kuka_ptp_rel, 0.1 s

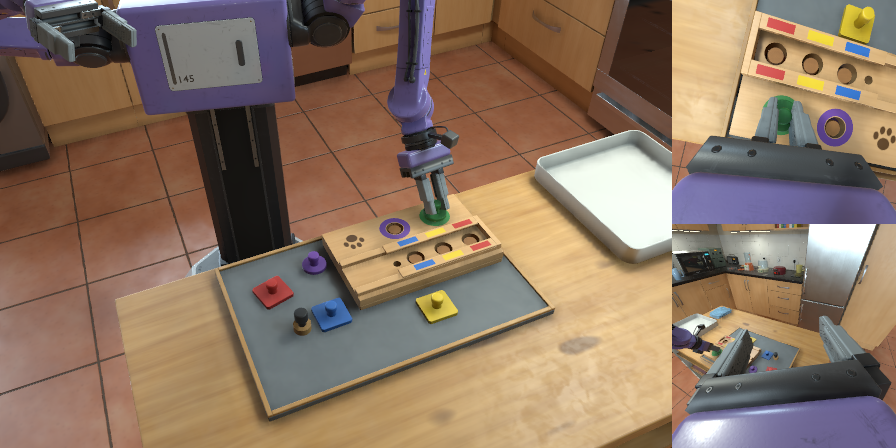R joints 145 80 76 138 -81 -41 -143, 435 -124 480, 74 66 -15, 67 -72 18, 94. L joints 162 30 -24 135 20 22 128, 426 422 71, 50 18 -84, 34 -94 0, 20. Torso joints 688. Camera 1353 145 901, -74 6 -67, 12 99 -4

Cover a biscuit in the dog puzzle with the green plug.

L: PTP_REL {A1 -0.40, A2 0.55, A3 0.11, A4 -0.11, A5 -0.45, A6 0.53, A7 -0.15}
L: GRIP(12.1)
